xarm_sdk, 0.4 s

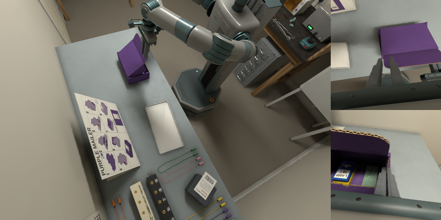R 675 -136 97, 83 5 -55, 5 -100 -2, 2. L 650 57 236, 12 0 -99, 8 -100 1, 20. Base. Camera 839 679 960, -23 -32 -92, -93 35 11
right.set_servo_cartesian([674.7, -135.5, 97.1, -177.5, -56.4, 0.7])
right.set_gripper_position(12)
left.set_servo_cartesian([650.3, 57.4, 235.9, 179.7, -7.1, 4.6])
left.set_gripper_position(131)
base.move(0.0, 0.0, 0.0)

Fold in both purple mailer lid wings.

right.set_servo_cartesian([677.2, -138.8, 97.1, -177.5, -56.8, 1.2])
right.set_gripper_position(131)
left.set_servo_cartesian([653.3, 0.5, 222.3, 179.6, -0.3, 4.4])
base.move(0.1, 0.0, 0.0)
